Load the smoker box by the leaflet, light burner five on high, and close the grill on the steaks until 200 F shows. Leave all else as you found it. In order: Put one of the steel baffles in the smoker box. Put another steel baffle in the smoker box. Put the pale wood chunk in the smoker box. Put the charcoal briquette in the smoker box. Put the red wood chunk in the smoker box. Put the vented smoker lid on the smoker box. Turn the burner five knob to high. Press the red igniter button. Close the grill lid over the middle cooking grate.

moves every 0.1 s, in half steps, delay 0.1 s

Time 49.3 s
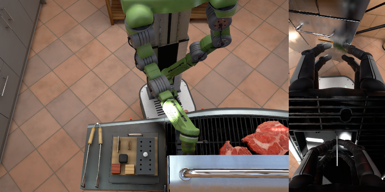C565 R541835329507600498501498400000t518495646i518507646m482506646r482494646e506789399 L532913415517550415402500480028t518522647i518478647m482478647r482522647e565818472

R500510503499500499500
R500510503
R500510503
R499510501
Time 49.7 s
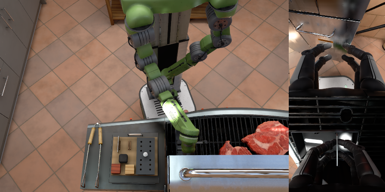C565 R541837329508600498501497400000t518495646i518507646m482506646r482494646e505790399 L532913415517550415402500480028t518522647i518478647m482478647r482522647e565818472

R499510501
R500510503
R500510503t500524485i500463473m500462471r500537474
R500510503
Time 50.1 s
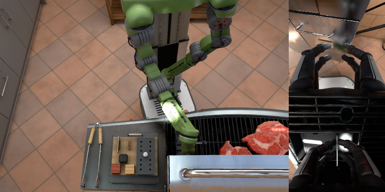C565 R541839329507600497501497400000t518495646i518507646m482506646r482494646e505791399 L532913415517550415402500480028t518522647i518478647m482478647r482522647e565818472

R500514503
R499516501
R499510501
R499508501
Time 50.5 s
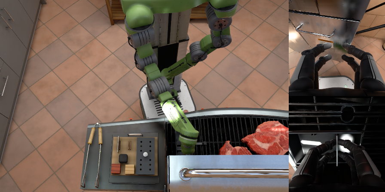C565 R541842329507600498500498400000t518495646i518507646m482506646r482494646e505793400 L532913415517550415402500480028t518522647i518478647m482478647r482522647e565818472

R500510503
R500510503
R500510503
R500510503
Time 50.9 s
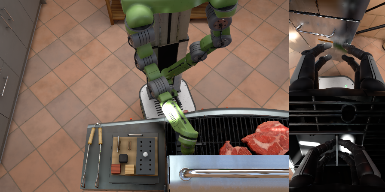C565 R541845329508600498500498400000t518495646i518507646m482506646r482494646e505794400 L532913416517550415402500480028t518522647i518478647m482478647r482522647e565818472

R500510503
R500510503
R499508501
R499506501
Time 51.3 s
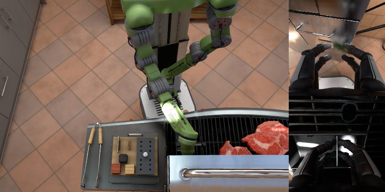C565 R541847329508600497501497400000t518495646i518507646m482506646r482494646e505795400 L532913415517550415402500480028t518522647i518478647m482478647r482522647e565818472

hold
hold
R500502503t500520489i500469480m500468480r500531481
R500500503t500508496i500487494m500487494r500513494
Rt500499500i500500501m500500501r500500501
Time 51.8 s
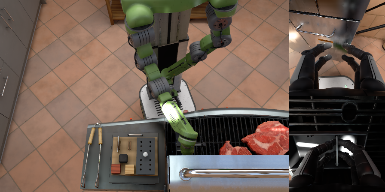C565 R541847329508600497501497400000t518494646i518507646m482506646r482493646e505795400 L532913415517550415402500480028t518522647i518478647m482478647r482522647e565818472

R500500503t500499500i500501500m500501500r500499500
R500500503t500499499i500501499m500501499r500499499
R500498503t500499499i500502499m500501499r500499499
Rt500495500i500505500m500505500r500495500
R499492501t500490501i500509500m500510500r500490500
